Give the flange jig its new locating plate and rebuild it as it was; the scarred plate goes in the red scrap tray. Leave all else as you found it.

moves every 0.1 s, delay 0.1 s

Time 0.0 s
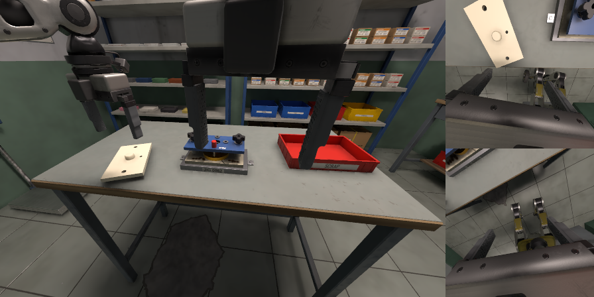C531 R505523289500600500594500466110e571482261 L435538335500600500594500466110e390496281 E519531

hold
R500498500 L500498500
R500492500e500492500 L500492500e500492500
R500484500e500483500 L500484500e500483500
R500477500e500478500 L500477500e500478500
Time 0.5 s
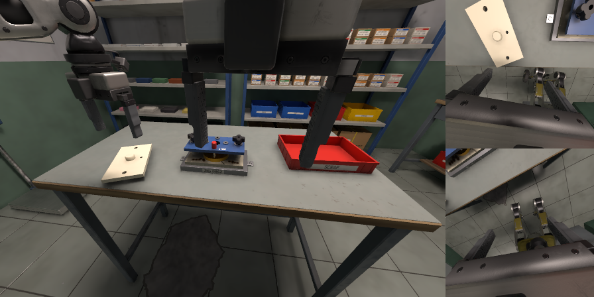C531 R505523289500600500594500466110e570482261 L435538335500600500594500466110e390496280 E519531

R500473500e499478499 L500473500e501476500
R500476500e499479500 L500476500e501478500
R500480500e500480500 L500480500e500480500
R500481500e500480500 L500481500e500480500
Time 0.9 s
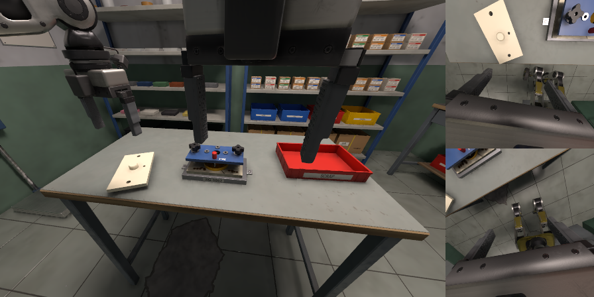C531 R505522289500600500594500466110e570482261 L435537335500600500594500466110e390496280 E519531

R500480500e500480500 L500481500e500480500
R500480500e500480500 L500480500e500480500
R500482500e500480500 L500482500e499481500
R500487500e502481501 L500487500e498483501
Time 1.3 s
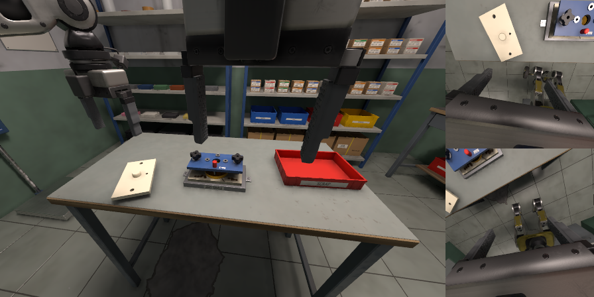C531 R505522289500600500594500466110e570483261 L435537335500600500594500466110e390497280 E519531

L500494500
hold
hold
L500499500
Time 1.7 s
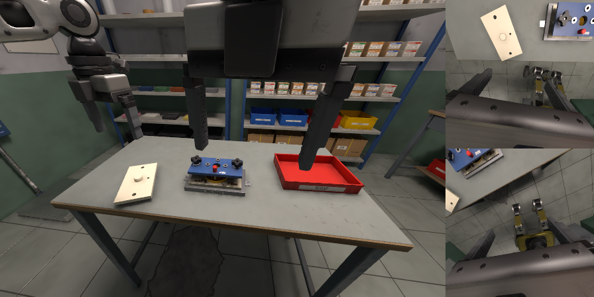C531 R505524289500600500594500466110e571482261 L435539335500600500594500466110e389497281 E519531

hold
B500500501
B500500508
B500500521
L499500500 B500500537
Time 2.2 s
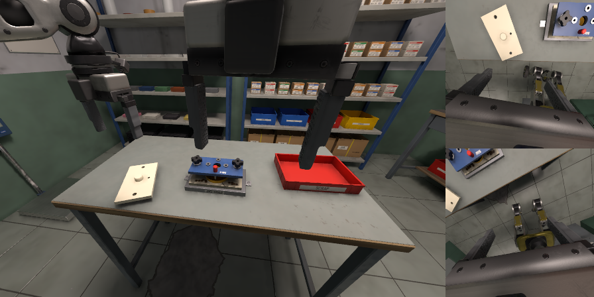C531 R505523289500600500594500466110e571482261 L435538335500600500594500466110e389496280 E519531

B500500550
R498500500 L498500499 B500500560
B500500567
B500500570
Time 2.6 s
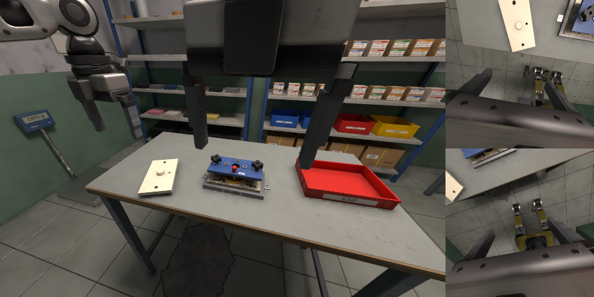C531 R505523289500600500594500466110e570482261 L434538335500600500594500466110e389497280 E519531

B500500569
B500500564
B500500556
B500500546
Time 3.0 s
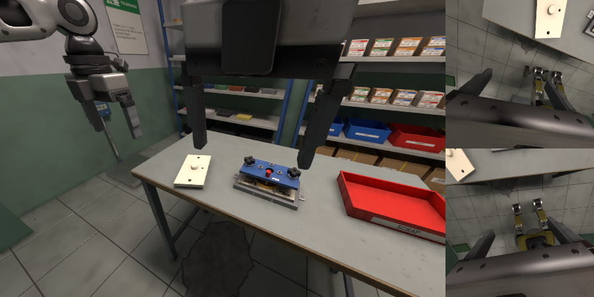C531 R505523289500600500594500466110e570482262 L434538335500600500594500466110e389497280 E519531

B500500533
R501500500 L501500501 B500500517
R502500500 L502500501 B504500502
B516500488
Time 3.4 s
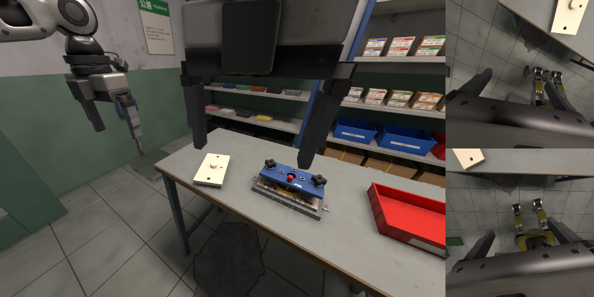C531 R505523289500600500594500466110e571482262 L434539335500600500594500466110e389497280 E519531

R501500501 B532499477
B544499470
L502501503 B549499467
B547499468
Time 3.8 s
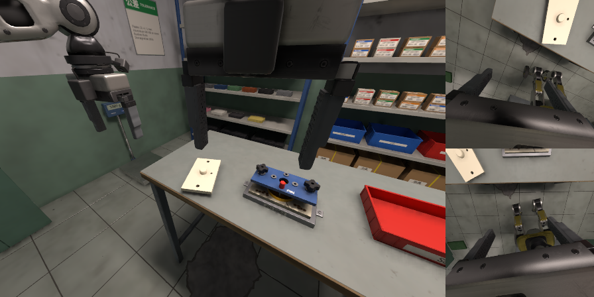C531 R505523289500600500594500466110e572482263 L435539335500600500594500466110e391496284 E519531

B537499475
B521499485
L498499497
hold
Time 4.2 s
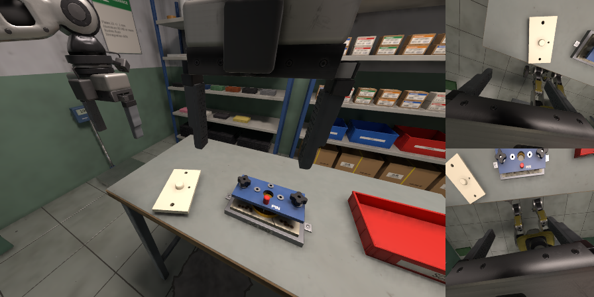C531 R505524289500600500594500466110e570482261 L435539335500600499594500466110e389496280 E519531

hold
hold
hold
hold
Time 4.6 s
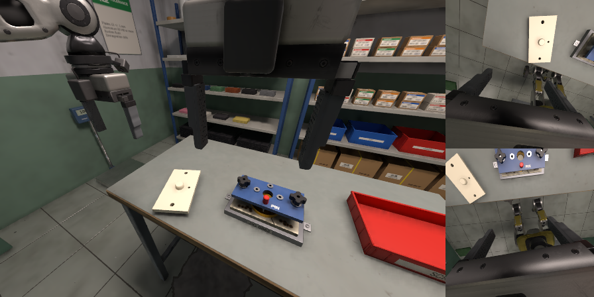C531 R505523289500600500594500466110e571482261 L435538335500600500594500466110e389496280 E519531

E499501
E484508
E459520
E437532
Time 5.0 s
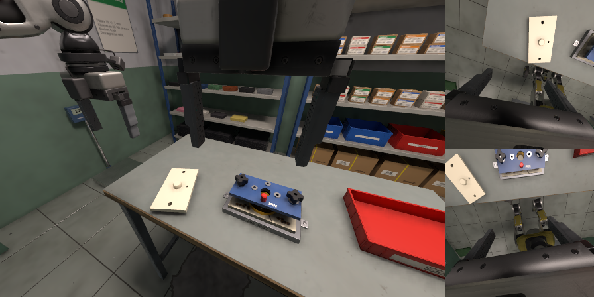C532 R503523289500600500595500469110e569482264 L431538333500600500595500470110e388496277 E517532

E432534
E449526
hold
hold
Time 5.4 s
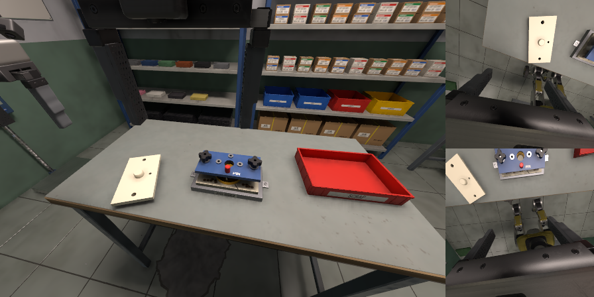C540 R487520290500600500600500496110e558479283 L406535313500600500600500496110e379493247 E502540

hold
hold
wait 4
L498500502502500500500
L496500505504500500500
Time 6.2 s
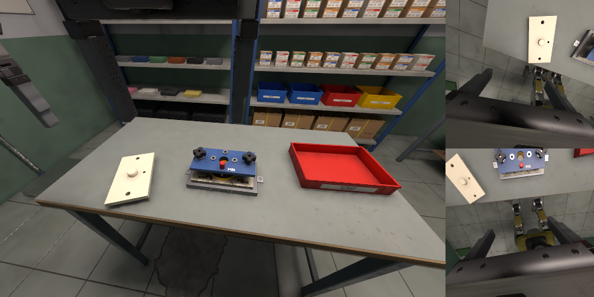C540 R487520290500600500600500497110e557479284 L405535312500600500600500497110e379493246 E501540

L495500507505499500500e499501496
L493499510508499501500e499500494
L490498512510499502500e497503492
L488497514512500501500e496505491
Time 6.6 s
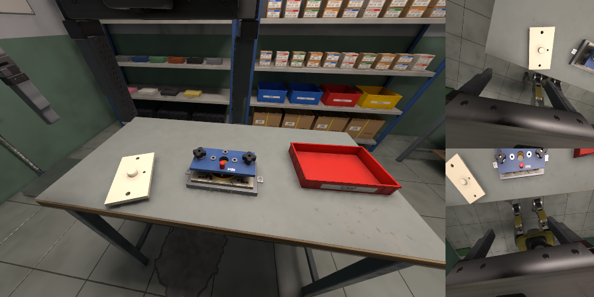C540 R487520290500600500600500497110e557479284 L402535317499599512600502499110e378495243 E501540

L487496517514500501500e496506490
L485494519516500502500e496506489
L483492521517500503500e495508488
L482490522519501503500e494510488
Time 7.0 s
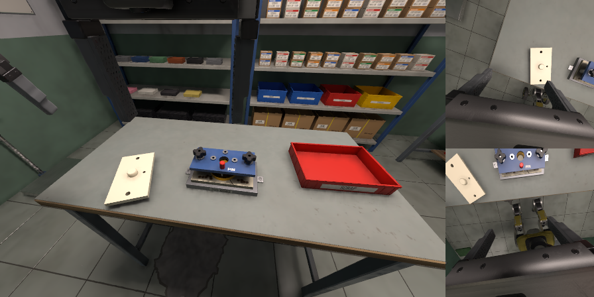C540 R487520290500600500600500497110e557479284 L395532325496594535600504499110e376497239 E501540

L482487523521501504500e494512487
L482484524522502505500e494513488
L483480525523503506500e494514489
L484476525524504506500e493517489
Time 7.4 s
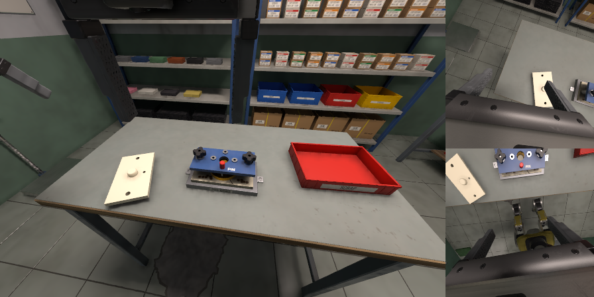C540 R487520290500600500600500497110e557479284 L388527334493580560599510498110e374501235 E501540

L487473523525506507500e493519490
L491470522527507509500e494518491
L495466520528508510500e495518493
L501462517528509511500e495520496
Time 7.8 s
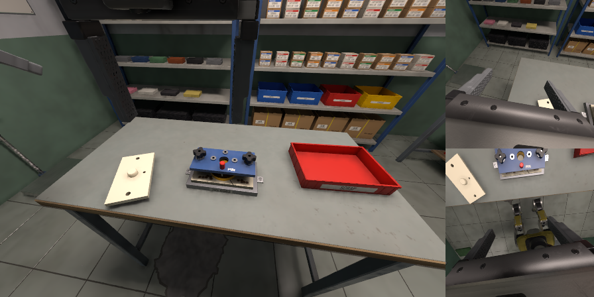C540 R487520290500600500600500497110e557479284 L383514344492549587597523496110e371509231 E501540

L507459514528510513500e495520499
L512456510529511514500e495521501
L515456507530511517500e496520505
L513458506530510521500e496520507
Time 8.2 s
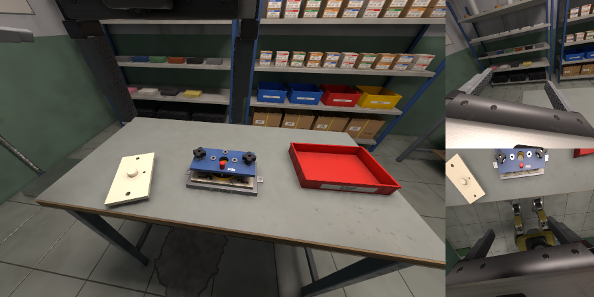C540 R487520290500600500600500497110e557479284 L387496350502507600590544495110e369518230 E501540

L510462505530508526500e496521513
L510467505530506530500e497519517
L517473504529504534500e498514521
L526481503528504537500
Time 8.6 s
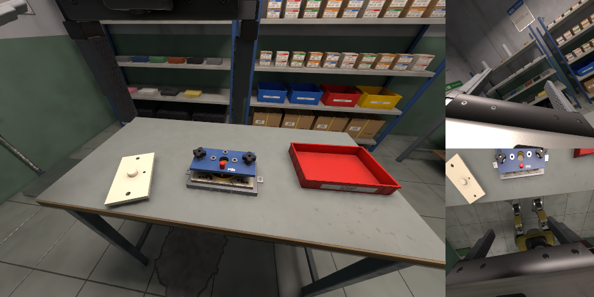C540 R487520290500600500600500497110e557479284 L393479352522463590559579518110e368528238 E501540

L536487501528505539500
Re501500500 L544495500528505540500e503505527
L551505498527506542500e505500526
Re501500500 L560513495529508547500e505494527
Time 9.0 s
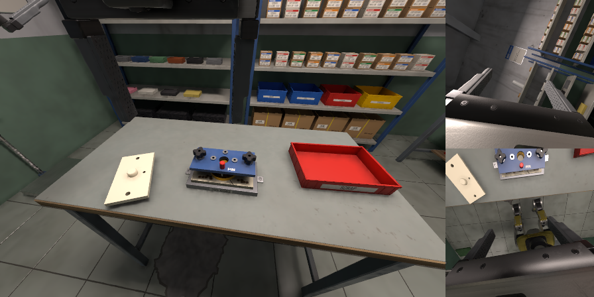C540 R487520290500600500600500497110e557479284 L407476352549452573518588545110e368531246 E501540

L558525495525510546500e507490525
L551533493523511544500e507488523
L544541492522512544500e507487520
L535547492520513544500e508483519
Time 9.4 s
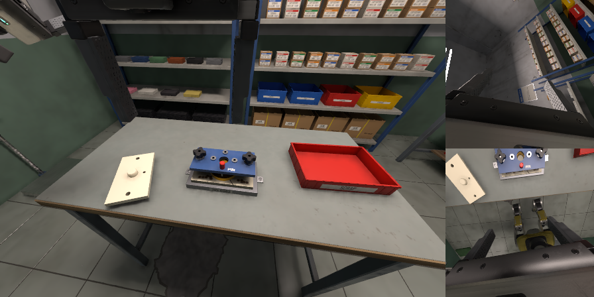C540 R487520290500600500600500497110e557479284 L432488350585477547474559577110e371527257 E501540

L523550493517513544500e508481515
L510550493514513543500e509478515
L497548493511514542500e509477511
L485544493509513541500e509476508
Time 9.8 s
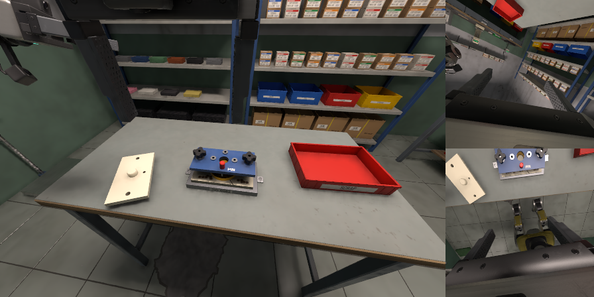C540 R487520290500600500600500497110e557479284 L439512346590534526468511594110e375517265 E501540

L475538493506512539500e509476505
L467530492503511537500e509478504
L461522491501509535500e509478502
L457515490499507532500e508478499
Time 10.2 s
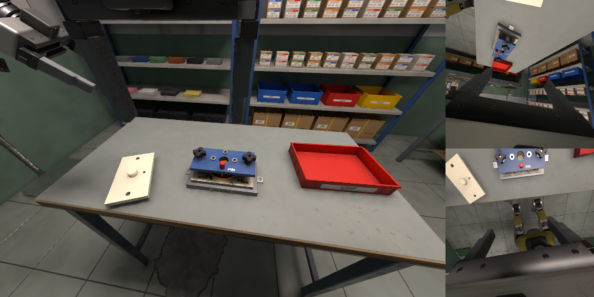C540 R487520290500600500600500497110e557479284 L428525343566573518483492598110e378509266 E501540

L455508488497506529500e508479498
L456502487496504526500e508481497
L459497486495502523500e507484496
L463493486495502520500e506485496
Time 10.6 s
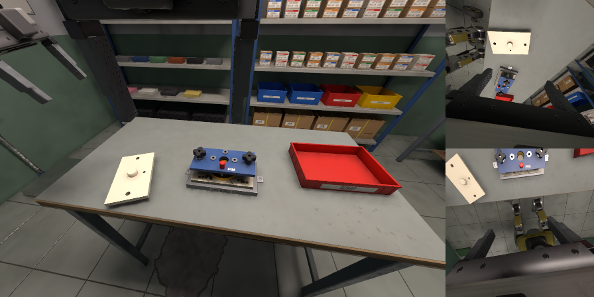C540 R487520290500600500600500497110e557479284 L408527338531594510495491599110e381500265 E501540

L468491486495501517500e505487496
L473491487495500514500e505490496
L478492489496499511500e504492497
L483493491497499509500e503493497
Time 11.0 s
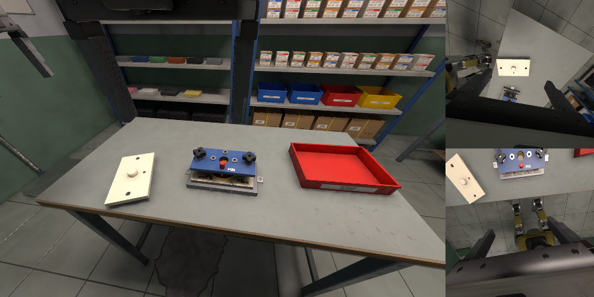C540 R487520290500600500600500497110e557479284 L395524332508600503497497600110e384495263 E501540

L489495493498499506500
L494497496498500503500
L498499499
hold
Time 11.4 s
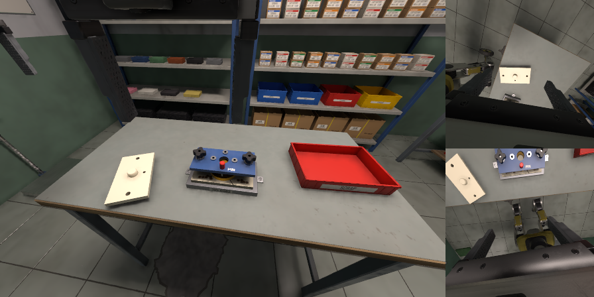C540 R487520290500600500600500497110e557479284 L390522329500600500497500600110e384493262 E501540

hold
R502502502500507500460
R504505506500515500460
R507509511500528500460
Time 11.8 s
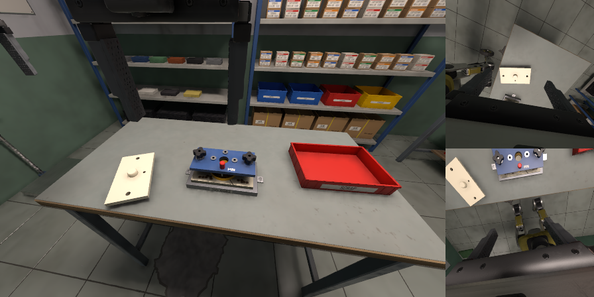C540 R487521291500600500599500489083e558479284 L390522329500600500497500600110e385493262 E501540

R510512515500540500482
R512516517500546500500e511494492
R513519518500549500500e510493491
R513521518500551500500e509494492
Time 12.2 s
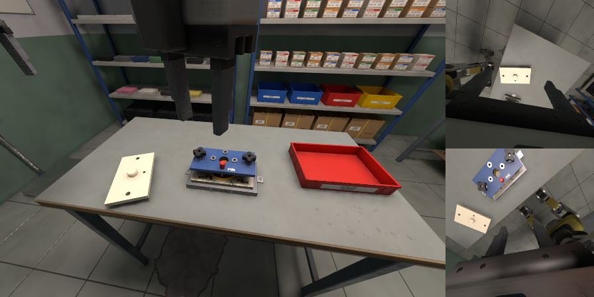C540 R492527297500600500576500435052e561477282 L390522329500600500497500600110e385493262 E501540

R513521519500551500500e507495493
R514521519500551500500e504495493
R513521519501551500500
R513521518501551500500
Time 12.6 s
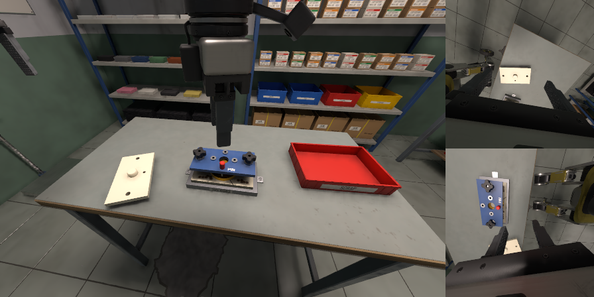C540 R498537305500600500508500400052e564475279 L390522329500600500497500600110e384493262 E501540

R513521518500551500500e497495495
R513522519500551500500e494495495
R513522519500551500500e492496496
R513521518500551500500e496501501
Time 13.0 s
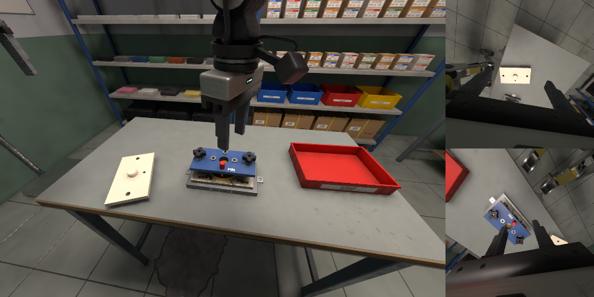C540 R503546314500600500435500424052e563473277 L390522329500600500497500600110e385493262 E501540

R513520518501551500500e502508509
R513521519500551500500e506513514
R514522519500551500500e508515516
R513522519500551500500e511518518
